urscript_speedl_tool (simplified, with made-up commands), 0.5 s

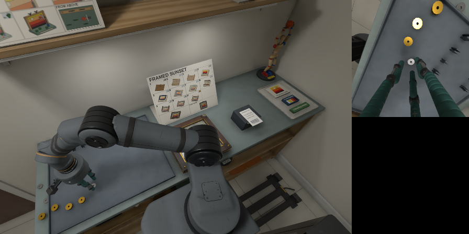R -387 775 253, 0 100 0, -98 0 -19, 38. Base. Head -26 50. Camera 826, 0 77 64, 100 0 0

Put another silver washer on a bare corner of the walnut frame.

speedl(in_tool([-0.007, 0.000, 0.065, 0.00, 0.00, 0.00]), a=5)
rq_move(179)
set_base([0.000, 0.000, 0.000])
set_head([0.00, 0.00])
